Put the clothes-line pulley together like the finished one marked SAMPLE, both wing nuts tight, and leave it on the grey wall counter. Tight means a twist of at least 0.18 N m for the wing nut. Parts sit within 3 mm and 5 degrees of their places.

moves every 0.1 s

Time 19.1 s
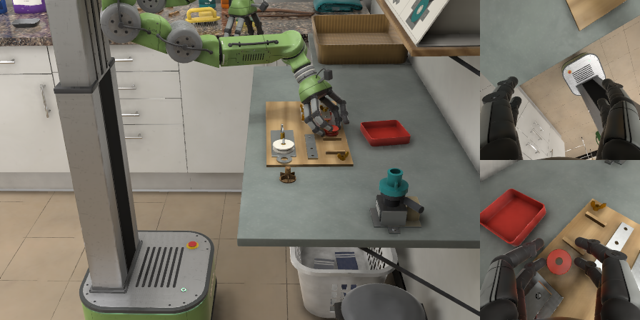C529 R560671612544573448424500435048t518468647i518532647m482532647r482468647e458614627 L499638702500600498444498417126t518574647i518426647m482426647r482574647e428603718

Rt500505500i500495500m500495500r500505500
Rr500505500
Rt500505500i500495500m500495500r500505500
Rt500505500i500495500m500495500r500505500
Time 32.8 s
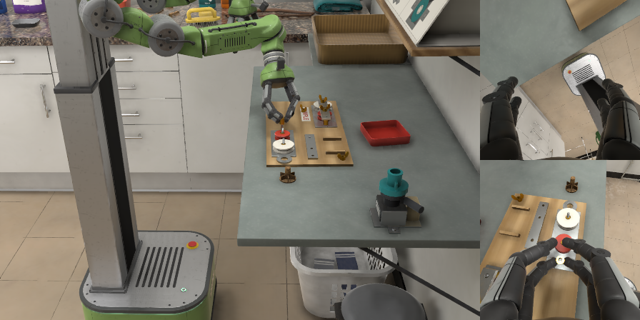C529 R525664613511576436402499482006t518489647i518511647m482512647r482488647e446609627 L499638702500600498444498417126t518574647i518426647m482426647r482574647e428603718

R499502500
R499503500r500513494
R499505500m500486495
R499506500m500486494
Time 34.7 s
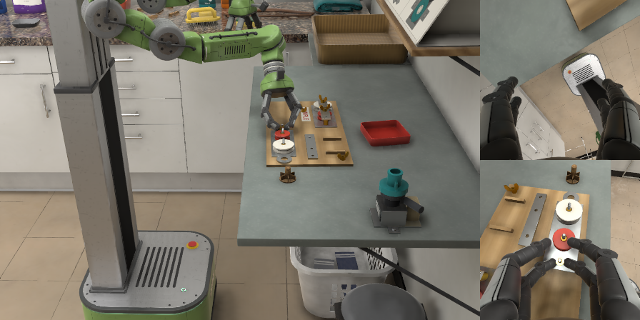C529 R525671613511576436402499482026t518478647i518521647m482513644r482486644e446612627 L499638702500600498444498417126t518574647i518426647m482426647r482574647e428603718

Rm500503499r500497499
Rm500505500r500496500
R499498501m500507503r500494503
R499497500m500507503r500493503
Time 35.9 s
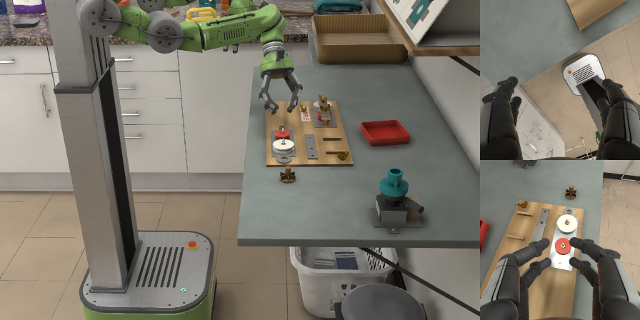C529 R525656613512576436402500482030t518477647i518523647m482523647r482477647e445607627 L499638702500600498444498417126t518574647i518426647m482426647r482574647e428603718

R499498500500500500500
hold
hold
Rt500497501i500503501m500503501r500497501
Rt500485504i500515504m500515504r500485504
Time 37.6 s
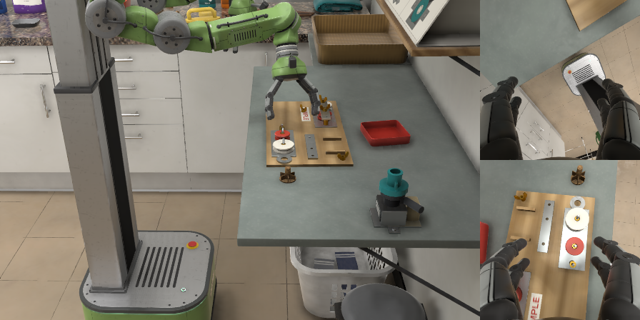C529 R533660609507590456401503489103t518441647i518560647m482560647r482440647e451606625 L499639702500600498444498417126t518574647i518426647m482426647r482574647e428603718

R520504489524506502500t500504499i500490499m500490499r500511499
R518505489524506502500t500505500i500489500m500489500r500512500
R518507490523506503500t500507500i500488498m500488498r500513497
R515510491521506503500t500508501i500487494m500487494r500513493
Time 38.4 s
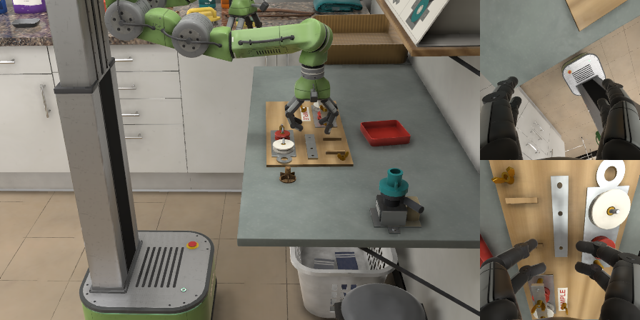C529 R544669604500600500400500503053t518460643i518529632m482529632r482471632e467605614 L499638702500600498444498417126t518574647i518426647m482426647r482574647e428603718

R498499501500500500500t500510487i500498498m500498498r500502498
Rt500511489i500497499m500497499r500503499
Rt500509494i500498500m500498500r500502500
Rt500507498
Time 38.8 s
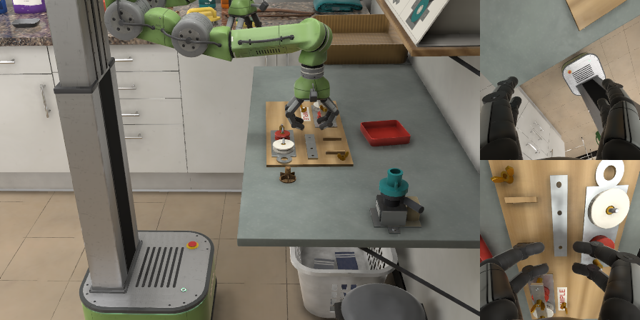C529 R543669604500600500400500503037t518472630i518525630m482525630r482475630e467605614 L499638702500600498444498417126t518574647i518426647m482426647r482574647e428603718

Rt500496504i500497499m500497499r500503499
Rt500497502i500499500m500499500r500501500
Rt500503499
Rr500499501
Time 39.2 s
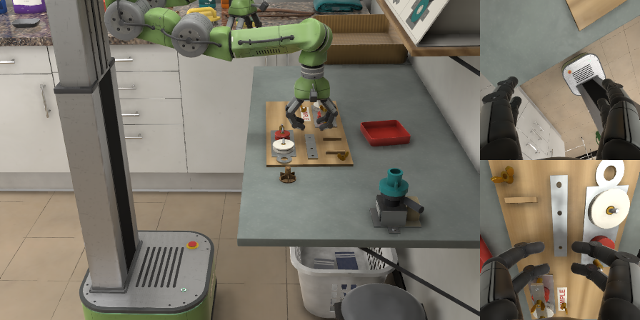C529 R543669604500600500400500503035t518473632i518524630m482524630r482476630e467605614 L499638702500600498444498417126t518574647i518426647m482426647r482574647e428603718

hold
R499499500
R499501500
R498508500
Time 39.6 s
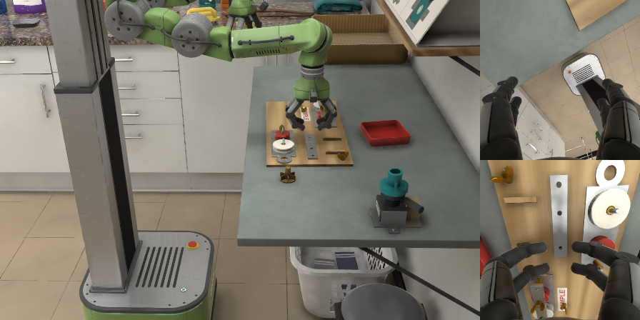C529 R543669604500600500400500503033t518475631i518524630m482524630r482476631e467605614 L499638702500600498444498417126t518574647i518426647m482426647r482574647e428603718

R498514501
R499516501
R499514500
R499513500
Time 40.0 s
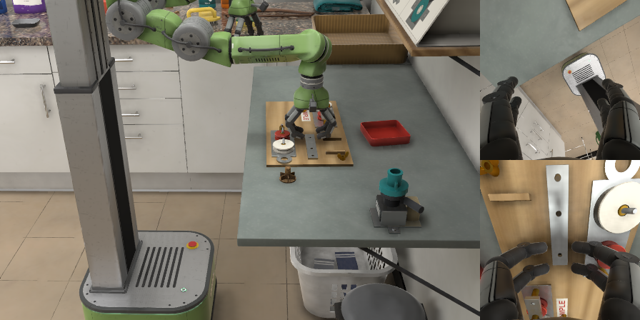C529 R543676605500600500400500503033t518475631i518524630m482524630r482476631e467608614 L499638702500600498444498417126t518574647i518426647m482426647r482574647e428603718

R499511500
hold
hold
hold
hold
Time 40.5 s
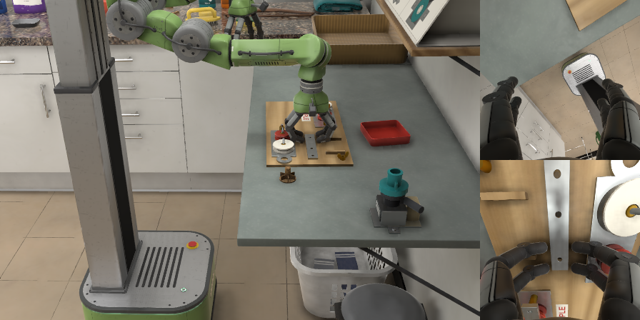C529 R543679605500600500400500503033t518475631i518524630m482524630r482476631e467609614 L499638702500600498444498417126t518574647i518426647m482426647r482574647e428603718

Rt500503500i500496500m500496500r500504500
Rt500504500i500495500m500495500r500505500
Rt500504500i500495500m500495500r500505500
Rt500503500i500495500m500495500r500505500
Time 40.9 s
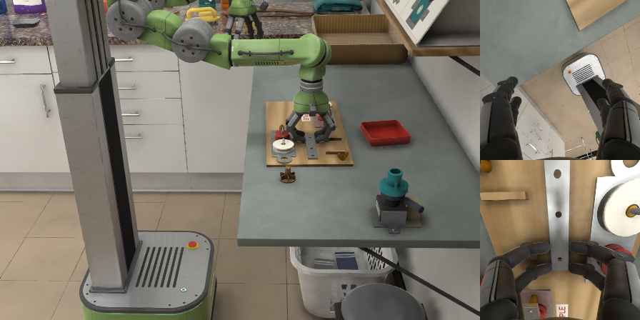C529 R543679605500600500400500503024t518479631i518519630m482519630r482480631e467609614 L499638702500600498444498417126t518574647i518426647m482426647r482574647e428603718

R499500500t500503500i500495500m500495500r500505500
Rt500503500i500501500m500501500r500500499
Rt500500499i500498499m500498499r500503498
Rt500501498i500494497m500494497r500507497
R499496500500501500500
R499485500500503500500r500506498
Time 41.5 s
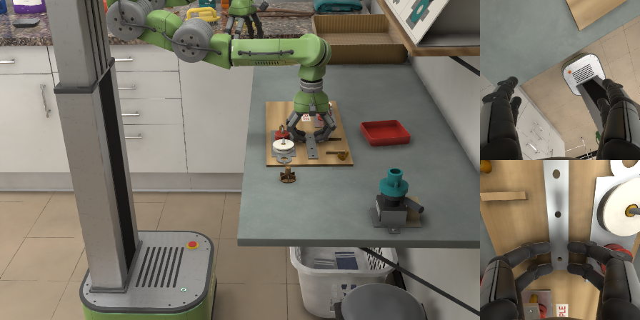C529 R543678605500600500400500503021t518481630i518517630m482518630r482482631e467609614 L499638702500600498444498417126t518574647i518426647m482426647r482574647e428603718

R498475498500510500500
R495472495500527500500t500502499i500495498m500494498r500507497
R492475493500542500500t500502499i500497499m500493497r500508496
R492480493500548501500
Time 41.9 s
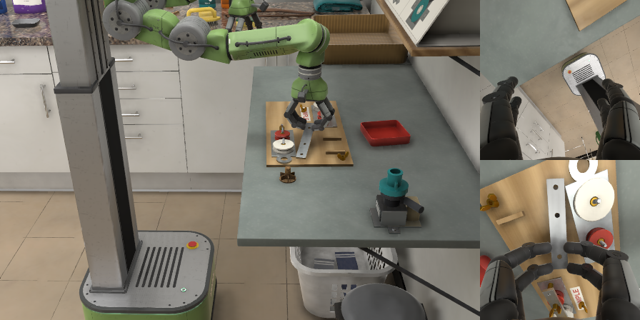C529 R542667603501600500408501540014t518483629i518512628m482518631r482481631e464607614 L499639702500600498444498417126t518574647i518426647m482426647r482574647e428603718

R492486493500549501500
R492490492500549501500t500503500i500497499m500492497r500509497
R492492492500548500500t500504500i500496499m500495499
R493494492500547500500t500501502i500500503m500501503r500499503
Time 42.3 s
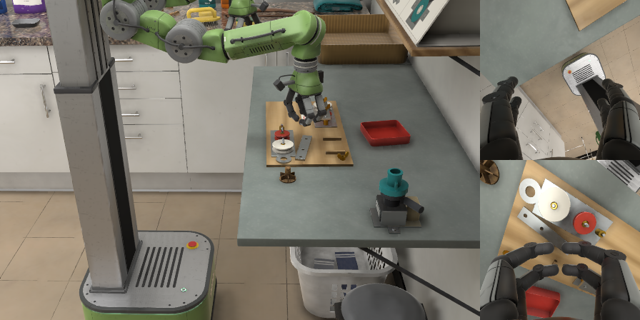C529 R538662599501600500460501592008t518486629i518509627m482509627r482491627e462609613 L499638702500600498444498417126t518574647i518426647m482426647r482574647e428603718

R495496495500529501500t500503502i500499503m500499503r500501503
R498498499500510501500t500504502i500498503m500498503r500502503
Rt500505501i500496501m500496501r500504501
Rt500505500i500495500m500495500r500505500
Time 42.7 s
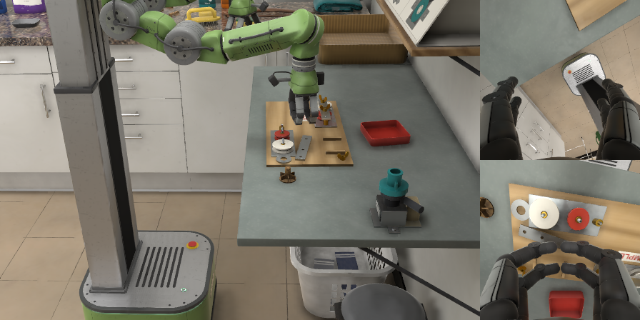C529 R537662598500600500485500599002t518490631i518508631m482508631r482492631e462610612 L499638702500600498444498417126t518574647i518426647m482426647r482574647e428603718

R499499500500500500500t500505500
Rt500499504i500502504m500501504r500499504
Rt500483513i500520514m500519514r500481514
Rt500458518i500544518m500544518r500456518
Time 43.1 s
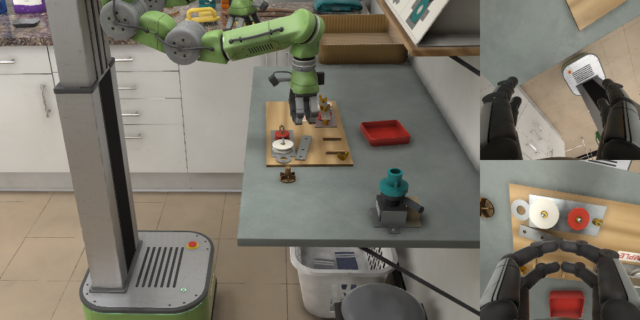C529 R537661598500600500486500599008t518487637i518511637m482511637r482489637e462610612 L499638702500600498444498417126t518574647i518426647m482426647r482574647e428603718

Rt500446512i500558511m500557511r500443511
Rt500457502i500548501m500548501r500452501
Rm500527496
Rt500489497r500489497
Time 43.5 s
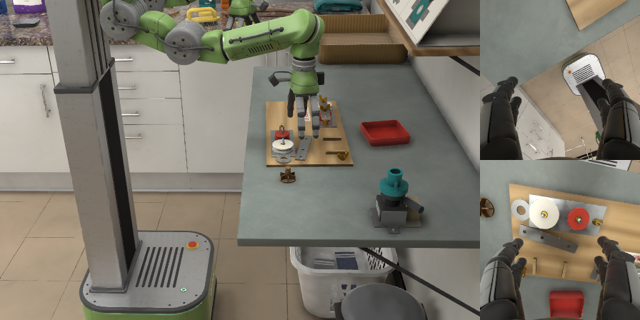C529 R537662598500600500486500599123t518432648i518571648m482571648r482430648e462610612 L499638702500600498444498417126t518574647i518426647m482426647r482574647e428603718

hold
Rt500496499
R500500502500494500500t500512500i500495500m500495500r500505500
R501501504500483500500t500513500i500489500m500489500r500511500
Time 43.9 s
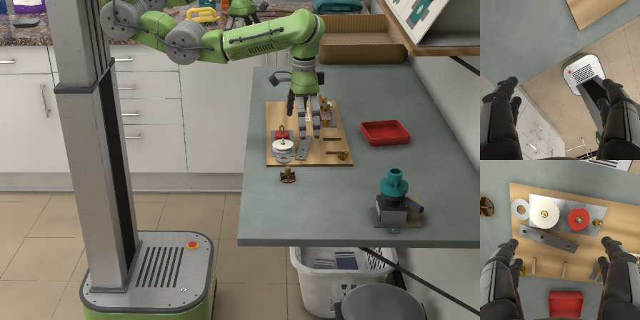C529 R537662598500600500482500598126t518429647i518572647m482572647r482428647e462610612 L499638702500600498444498417126t518574647i518426647m482426647r482574647e428603718

R502500506500473500500t500511499i500489499m500489499r500511499
R503500507500465500500t500506499i500490499m500490499r500510499
R503500506500461500500t500505500i500489500m500490500r500511500
R502501506500460500500t500505500i500488500m500488500r500512500
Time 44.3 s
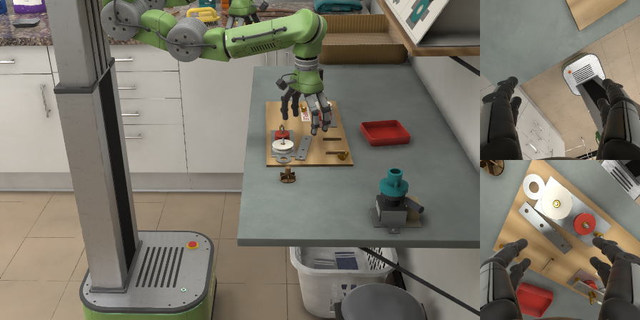C529 R539662601500600500437500578098t518443647i518557647m482557647r482443647e464608613 L499638702500600498444498417126t518574647i518426647m482426647r482574647e428603718

R502501506500460499500t500505500i500488500m500488500r500512500
R502501505500461499500t500506500i500488500m500489500r500512500
R501503504500468500500t500507500i500488500m500488500r500512500
R500507503500479500500t500508500i500488500m500488500r500512500
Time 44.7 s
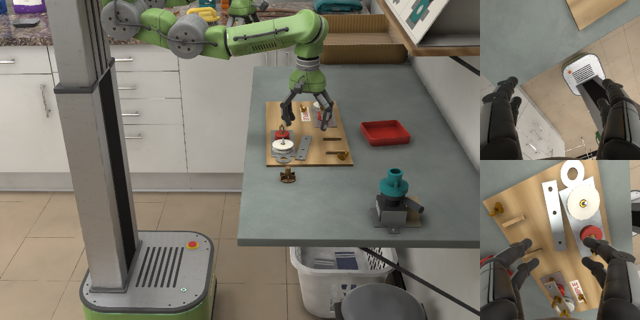C529 R540663603500600500405500532076t518450647i518542647m482543647r482458647e464606614 L499638702500600498444498417126t518574647i518426647m482426647r482574647e428603718

R500507501500489500500t500508500i500488500m500488500r500512500
Rt500509500i500488500m500488500r500512500
R499500500t500509500i500488500m500488500r500512500
Rt500512500i500495500m500494500r500505500
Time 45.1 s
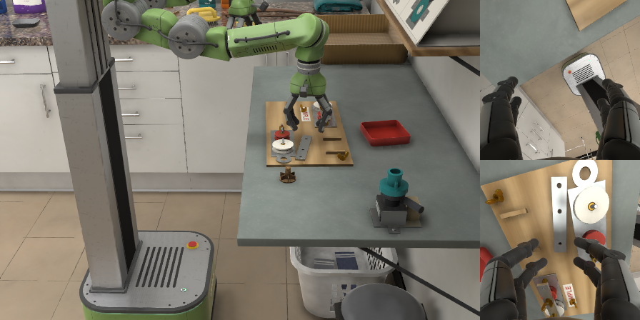C529 R541665603500600500402500522050t518461647i518528647m482528647r482472647e464606614 L499638702500600498444498417126t518574647i518426647m482426647r482574647e428603718

Rt500512500i500495500m500494500r500505500
Rt500512500i500496500m500496500r500504500
Rt500502499i500495499m500495499r500506499
Rt500501500i500498500m500498500r500502500
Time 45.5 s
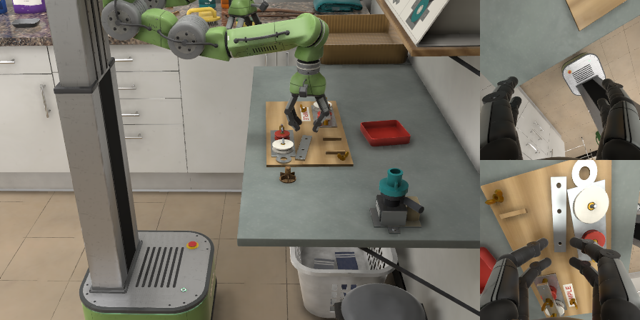C529 R541665603500600500403500522032t518474647i518522646m482522647r482478647e464606614 L499638702500600498444498417126t518574647i518426647m482426647r482574647e428603718

Rt500501500i500499500m500499500r500501500
Rt500507499i500494498m500493498r500506498
Rt500501500i500501500m500501500r500499500
Rt500501500i500499500m500499500r500501500
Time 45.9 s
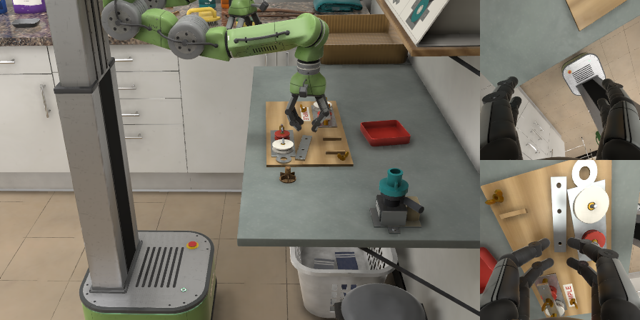C529 R541665603500600500403500523027t518477646i518520646m482519646r482481646e464606614 L499638702500600498444498417126t518574647i518426647m482426647r482574647e428603718

Rt500500501i500503501m500504501r500497501
R499501500
R499508500t500501500
R499516500501500499500r500499500
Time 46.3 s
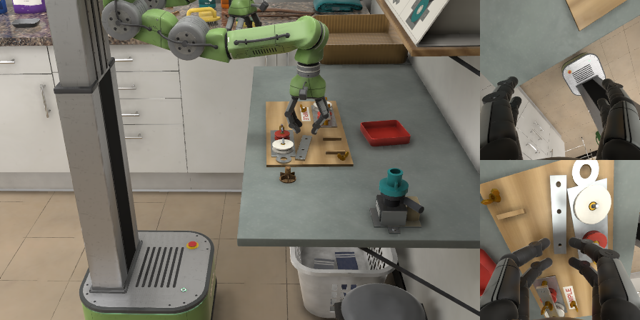C529 R541668603500600500403500523028t518478647i518521646m482522646r482479646e464607614 L499638702500600498444498417126t518574647i518426647m482426647r482574647e428603718

R499519500
R499517500
R499510500
R499503501
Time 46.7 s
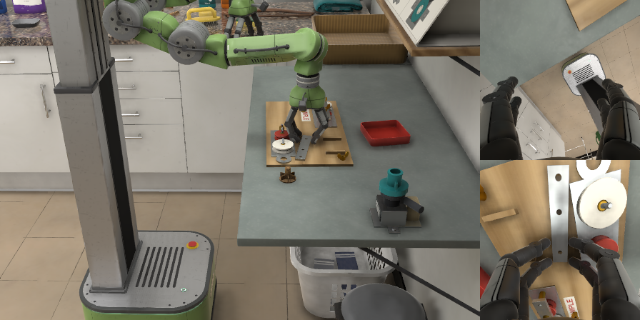C529 R541674603500600501403500523028t518478646i518521646m482522646r482478646e464610614 L499638702500600498444498417126t518574647i518426647m482426647r482574647e428603718

hold
hold
Rt500502500i500498500m500498500r500502500
Rt500505500i500496500m500495500r500505500
Ri500496500
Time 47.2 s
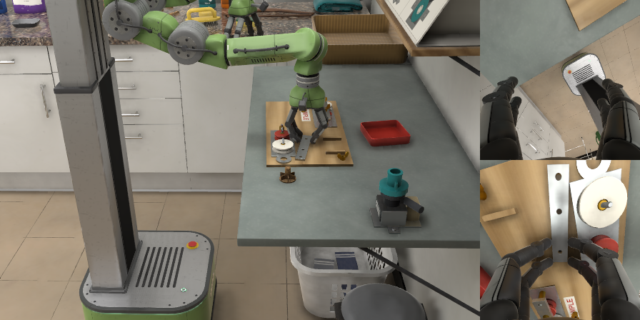C529 R541674603501600501403500523022t518481646i518519646m482519647r482481646e464610614 L499638702500600498444498417126t518574647i518426647m482426647r482574647e428603718

Rt500501500i500499500m500499500r500501500
Rt500503499i500495498m500495498r500505498
Rt500505498i500492497m500492497r500508497
hold
Rt500504499i500493499m500494499
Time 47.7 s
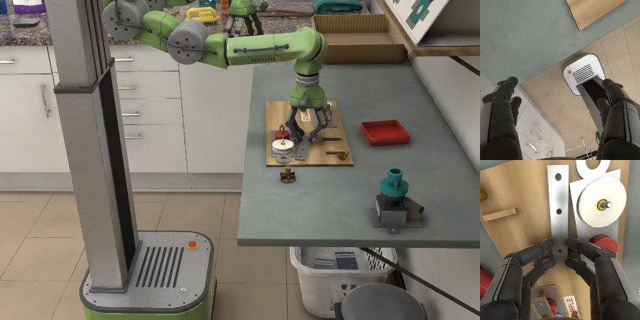C529 R541674603501600501403501523013t518486645i518515645m482515645r482485645e464610614 L499638702500600498444498417126t518574647i518426647m482426647r482574647e428603718

Rt500503499i500493498m500494498r500507498
Rt500503499i500492498m500492498r500508498
Rt500503499i500491497m500491497r500510497
Rt500504498m500490496r500511496
R500501500500499500500i500490496
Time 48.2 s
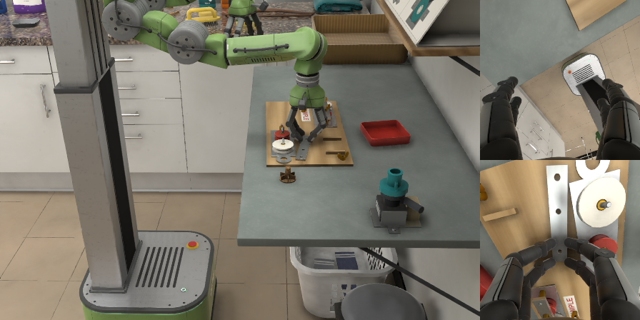C529 R541674603501600501403500522011t518487645i518514645m482514645r482485646e464610614 L499638702500600498444498417126t518574647i518426647m482426647r482574647e428603718

R502501500500498500500
R504501501499496500500t500504499
R506501501499493500500
R508501501500492500500
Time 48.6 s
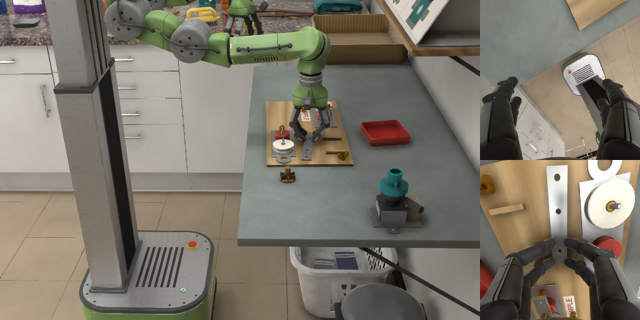C529 R543674603501600500401500515011t518487645i518514645m482514645r482485646e466609614 L499638702500600498444498417126t518574647i518426647m482426647r482574647e428603718

R509501501500491500500i500491496
R508501501500491500500t500503499i500491497m500491497r500510497
R507501501500493500500i500492497m500492497r500509497
R505501501500495500500t500502499i500493497m500493497r500508497
